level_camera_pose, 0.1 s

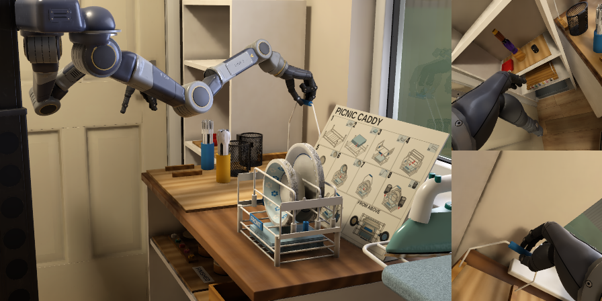R 255 303 2005, 30 94 12, 88 -33 34, 11, tips 15 34 124, 23 60 125, 6 60 126, -10 40 65, -21 39 58. L -296 353 2124, 0 100 0, -83 0 -55, 96, tips 15 12 123, 21 -106 124, 4 -106 125, -13 -107 122, -28 -104 102. Base. Camera 530, 0 23 97, 100 0 0
R564576751530594512588467534011t500500500i500500500m500500500r500500500l500500500 L426588781500600500417500445096t500500500i500500500m500500500r500500500l500500500 B500500500

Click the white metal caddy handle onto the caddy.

R564576751530594512588467534000t502520493i499492497m500491496r500500497l501500498
